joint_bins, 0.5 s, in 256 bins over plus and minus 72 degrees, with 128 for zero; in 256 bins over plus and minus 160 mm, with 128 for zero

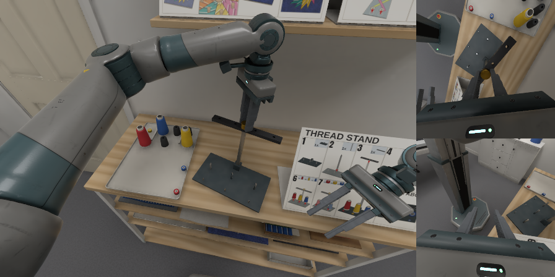R joints 95 80 -114 126 -48 65 -90, 332 -270 146, -35 69 -64, 89 45 0, 49. L joints 94 6 -80 87 94 -101 -165, 582 -72 256, 0 0 -100, 92 39 0, 29. Torso joints 739. Base. Head 6 45. Camera 136 6 627, 70 7 -71, 10 -99 0

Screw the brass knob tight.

128 128 128 128 128 128 128 97 128 128 128 128 128 128 128 78 128 128 128 128 128 128
